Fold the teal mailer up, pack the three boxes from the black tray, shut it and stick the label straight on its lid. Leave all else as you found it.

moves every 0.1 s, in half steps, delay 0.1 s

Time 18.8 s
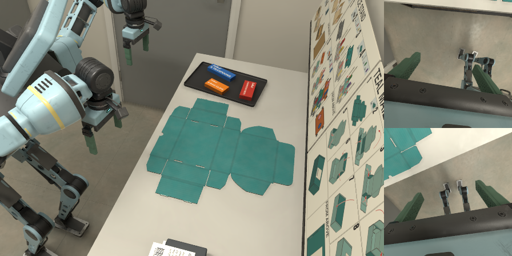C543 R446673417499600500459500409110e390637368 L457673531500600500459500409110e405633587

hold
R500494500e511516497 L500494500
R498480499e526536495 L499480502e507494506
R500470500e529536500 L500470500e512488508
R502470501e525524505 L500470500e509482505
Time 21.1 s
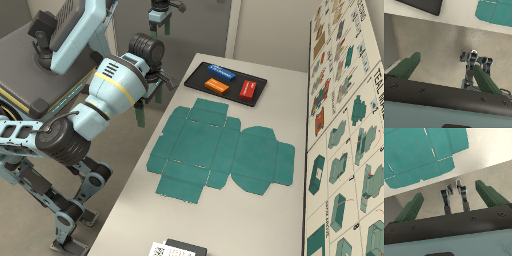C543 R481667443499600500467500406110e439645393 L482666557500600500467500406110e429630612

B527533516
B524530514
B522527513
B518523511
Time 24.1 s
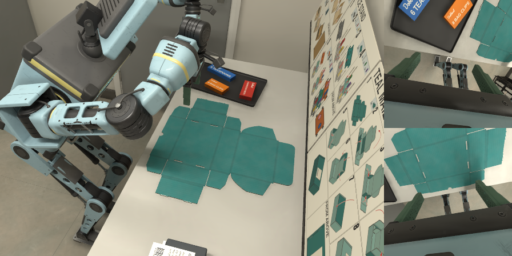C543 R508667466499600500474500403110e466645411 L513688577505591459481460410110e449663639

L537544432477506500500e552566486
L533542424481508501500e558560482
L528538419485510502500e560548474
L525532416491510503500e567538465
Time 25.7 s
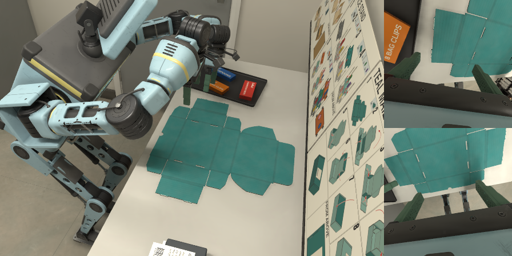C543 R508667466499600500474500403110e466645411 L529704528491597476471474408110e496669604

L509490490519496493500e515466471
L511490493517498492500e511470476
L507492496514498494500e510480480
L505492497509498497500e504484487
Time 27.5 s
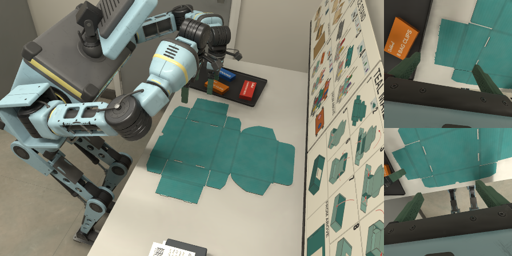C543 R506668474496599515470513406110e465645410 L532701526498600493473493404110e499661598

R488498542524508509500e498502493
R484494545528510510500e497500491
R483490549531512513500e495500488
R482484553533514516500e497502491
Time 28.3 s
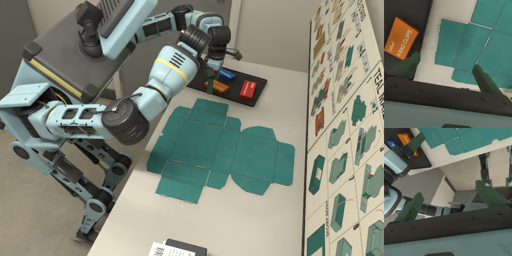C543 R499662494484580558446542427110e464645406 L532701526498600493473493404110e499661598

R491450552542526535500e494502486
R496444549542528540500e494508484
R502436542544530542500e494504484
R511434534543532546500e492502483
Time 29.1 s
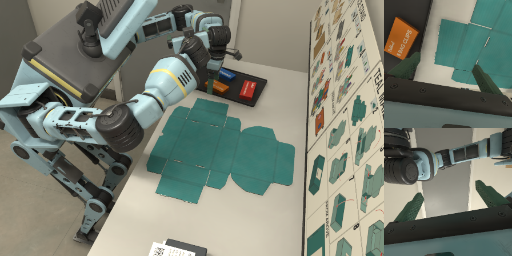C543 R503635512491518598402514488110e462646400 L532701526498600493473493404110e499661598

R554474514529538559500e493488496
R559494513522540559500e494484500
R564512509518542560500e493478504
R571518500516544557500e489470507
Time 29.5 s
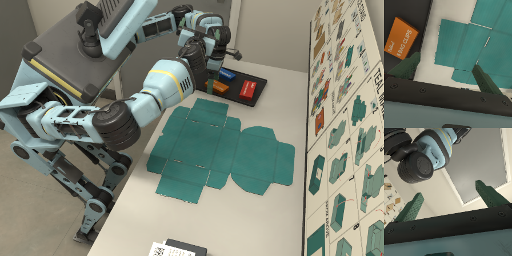C543 R518632514521499598409463520110e459642400 L532702526498600493473493404110e499661598

R575518487516550553500e487464509
R581506468516554551500
R582492449521558548500
R581482432524560547500e482466505
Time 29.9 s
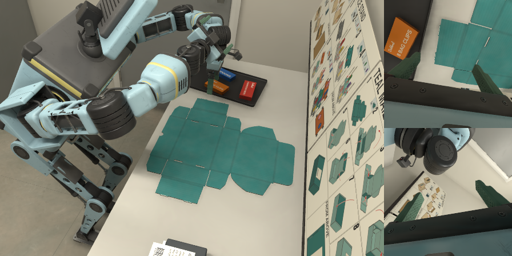C543 R535634508558502581444428542110e456634402 L532701526498600493473493404110e499661598

R570478419528560546500e478464504
R559480407532560547500e477466500
R545486398537560551500e479474494
R527498393545560553500e481484488
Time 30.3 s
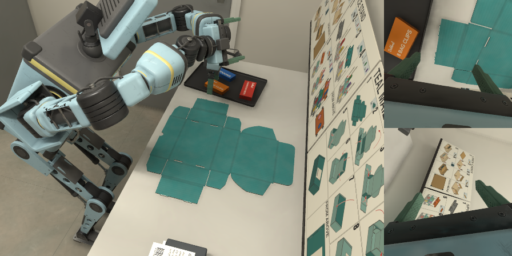C543 R549630488586514550495407536110e452627401 L532701526498600493473493404110e499661598

R513512391552558555500e481494480
R499522391558556557500
R484530393563558556500
R472542398563558556500
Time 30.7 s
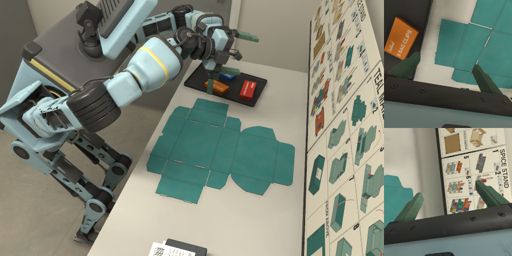C543 R548635464590538521541410485110e448627396 L532701526498600493473493404110e499661598

R463554406559556555500
R458566410555556554500e490526464
R452572417552556551500e490532462
R448578422546554549500e490536462
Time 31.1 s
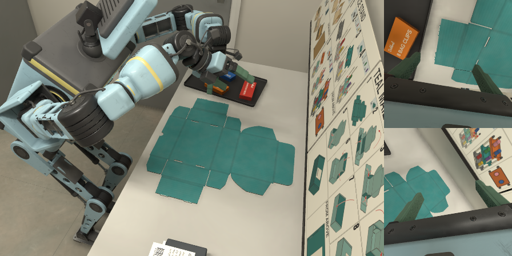C543 R539649444575566507552448432110e445632388 L532702526498600493473493404110e499661598

R446578428538550547500e490536464
R447576434533548543500e491538466
R445574440529548542500e491538468
R443570446525546541500e491536472
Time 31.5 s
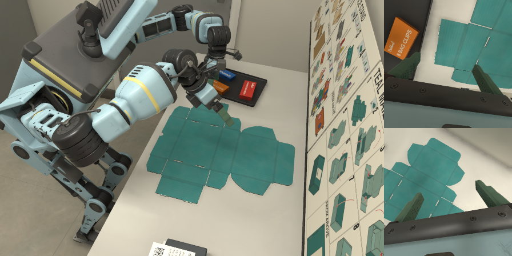C543 R526666430550586503532485407110e442640380 L532701526498600493473493404110e499661598

R444564450520542537500e487532473
R447556455517538534500e486530475
R449548462514536531500e488530478
R449544466510532528500e489530480
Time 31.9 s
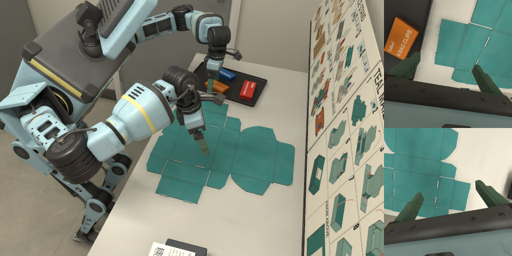C543 R515677421530595504507502400110e440646375 L532701526498600493473493404110e499661598

R453538469509530528500e487526481
R460530474508526523500e489518486
R464524479504522520500e493516489
R468520482503518518500e491516489
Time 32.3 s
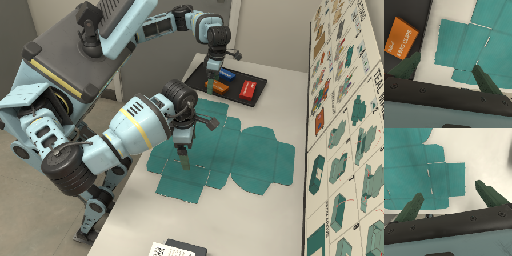C543 R504685414511599505483507402110e437652371 L532701526498600493473493404110e499661598

R473516486502514513500e494514492
R480512490501510511500
R486508492502508509500
R493504496
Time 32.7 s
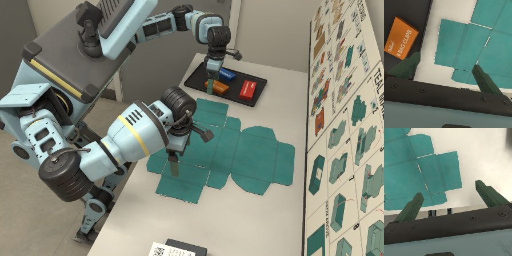C543 R500687412503600506474507404110e435654369 L532702526498600493473493404110e499661598

R497502497499502502500
hold
hold
R501526502500500500483 L500500500502500501483
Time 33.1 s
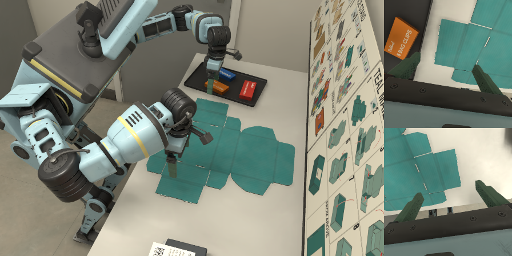C543 R499688411502600506473506404110e435654369 L532701526498600493473493404110e499661598

R501554502500498500466 L500500500502500501466
R502564501
R502558499
R500536500 L498500499501502498500
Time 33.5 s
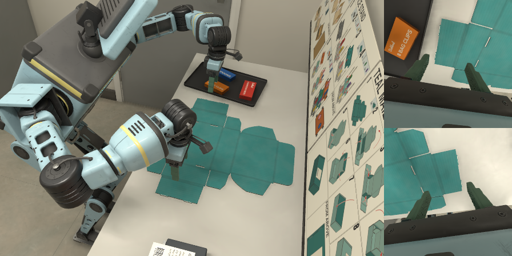C543 R499700412502600506473506404076e435660367 L532702526498600494473494404076e499661597

hold
L500500500500500500500
hold
R500504500 L500504500
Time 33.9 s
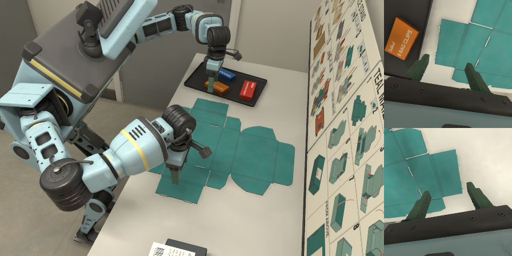C543 R499701412502600506473506404076e435661367 L532702526498600494473494404076e499661597

R500528500 L500528500
R498554499 L502554501
R498564499e493520494 L502568501
R498564499 L504568501
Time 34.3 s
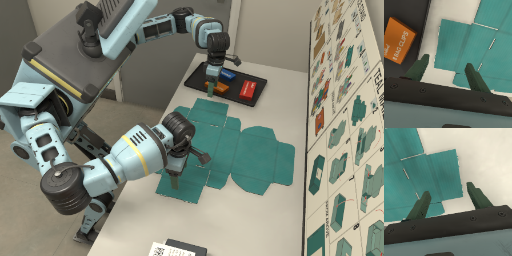C543 R499711412502600506473506404076e434665366 L532711526498600494472494404076e499665598

R496566499 L504568501
R496564499 L502566501
R500550500 L500550500
R500534500 L500534500
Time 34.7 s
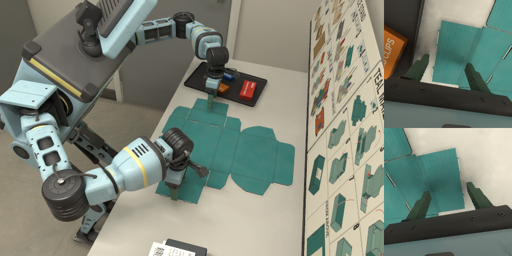C543 R498724411502600506473506404076e433670365 L532725526498600495472494404076e499671598

R498518499 L500518500
R500506500
hold
R500506500502502501500
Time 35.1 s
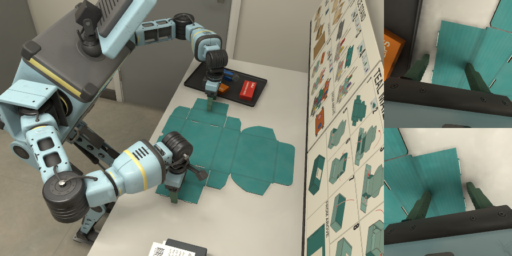C543 R498726411502600506474506404076e433671365 L532726526499600496472496404076e499672598

hold
hold
R500504506 L497508495
R502502513 L495504488
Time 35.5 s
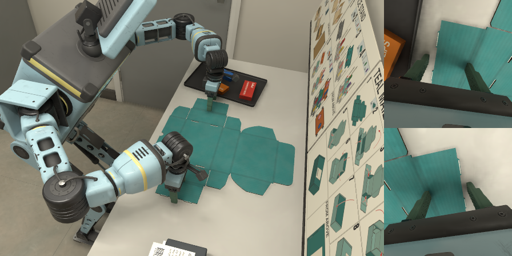C543 R498726412502600506473506404076e433671366 L532726526499600496472496404077e500672598

R504502520 L493502481
R506502521 L492502477
R504502514
hold
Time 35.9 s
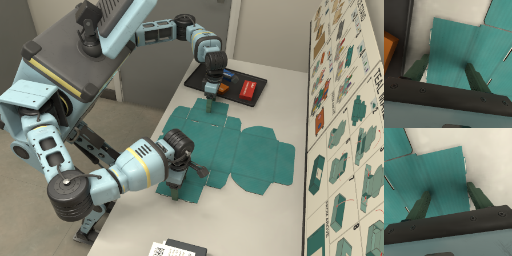C543 R499726414502600505473506404077e435671367 L531726524499600496473496404077e500672596

hold
R502500509 L497500491
R503498511 L497498489
R503492511 L495492488493502502500
R503484511507498498500 L495484488e499488502
R502476513509498497500e495490496 L495478488491502502500
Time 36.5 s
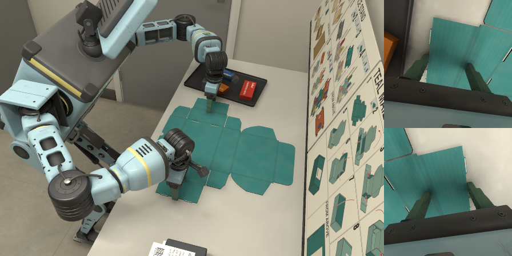C543 R499725414501600505472505404078e435671367 L531725524498600495472495404078e500671596

R502472513509500497500e498484499 L496472486491500503500
R504468516509500497500 L494468484489500503500
R505466518511498497500 L494466479489502503500
R507462525516498496500 L491462474486502504500
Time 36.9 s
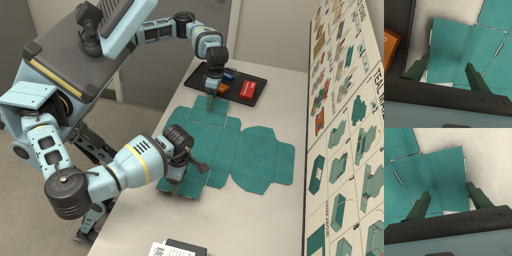C543 R499720415503600509472509404077e434668366 L531720523498600492473491404078e500669597

R509460532520500496482 L489458467480502504482
R510462536523500494500 L488462463475502507500
R510472543527498493468 L487472459474502509463
R512488543529498494500 L486490456474502511500
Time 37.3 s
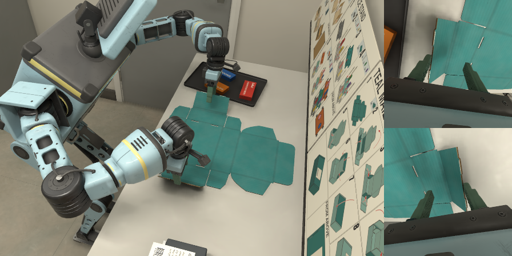C543 R501709421506598521473522406053e434667366 L530709517495598479473478406054e500667597

R512502543527500493490 L486502456472500510490
R512512545523500494500 L486514456477500508500
R514518546518500495524 L485520454483500508524
R512520543511500497500e512510508 L486522456490500505500e509510484
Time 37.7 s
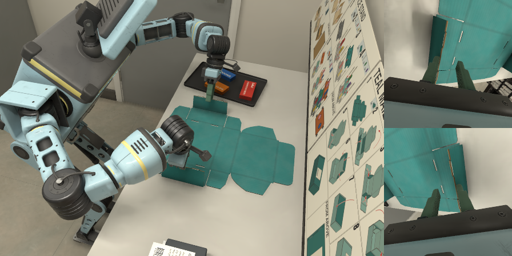C543 R504708430511592538475539411036e435670367 L527708508490592462474461412036e500671596

R510522536e519504512 L488520463
R506510523496500501500e517496511 L494510479505500497500
R500514500486500504477 L498516499514500496476
R495518475479500506500 L506518523520500496500
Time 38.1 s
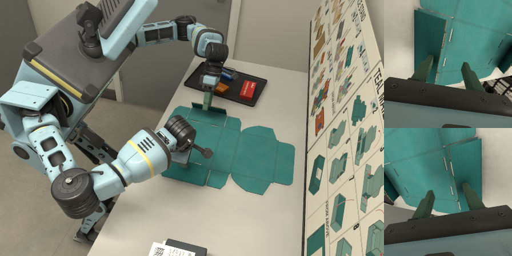C543 R505711436511592537475539411059e439670369 L525711502490592463474462411059e502670593

R489522459477500508468 L513520539525500495475
R488518455472500509500 L514518544528500491500
R488516457468500509493 L512518543532500491496
R489514461466500509500 L511516541534500489500
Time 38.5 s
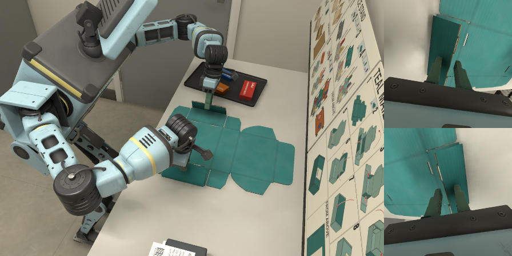C543 R503715427505598519473519406022e440667370 L528715510495598482473481406023e503668591

R489512466469500507500 L511510534532500491500
R496506480480500504500 L506504521521500494500
hold
R500500500 L502500501
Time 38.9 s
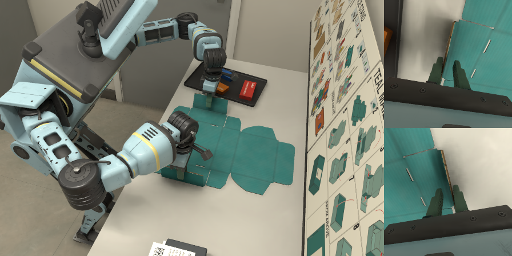C543 R501717421500600500473500404022e442666372 L529717516500600501472501404023e503666589

hold
R500500500500500500478 L500500500500500500477
hold
hold
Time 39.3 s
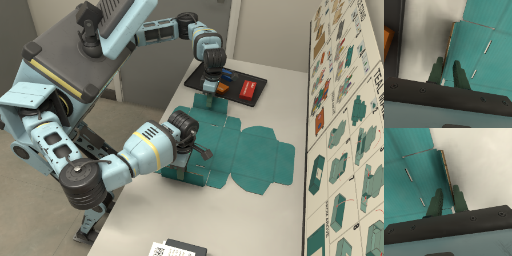C543 R501717421500600500473500404015e442666372 L529717516500600501472501404011e503666589

hold
hold
hold
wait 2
R501478504493500502500e511478512 L498480493504502499500
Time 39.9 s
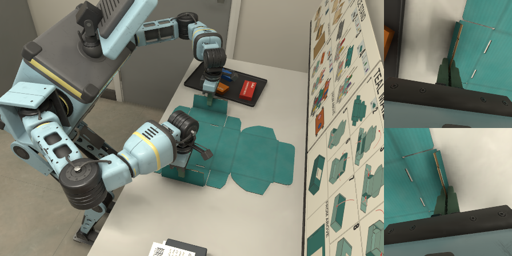C543 R501717422500600500473500404002e442666372 L529717516500600501473501404002e503666589

R502456513486502504500e524462524 L496458486511502497500
R505448525486500504500 L492450477514500496500
R509454534489500503500 L489454467514500496500
R513458541489500503500 L487458459511502497500
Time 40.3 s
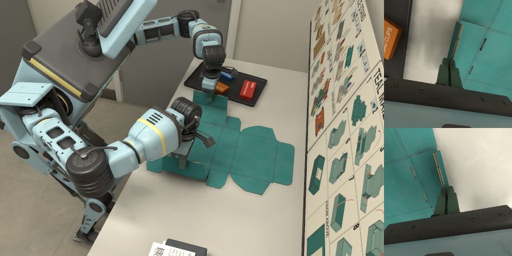C543 R502707425497599489473488404002e448658378 L528707513503599512473512404002e505659580

R513464548491500503500 L485464454511502497500e506464439
R515474555491500502500e537468553 L484474447509502498500e500454437
R515484555493500502512e530458553 L484484447507502498512e497462439
R510496538e515472534 L488496463502502501500e500482465
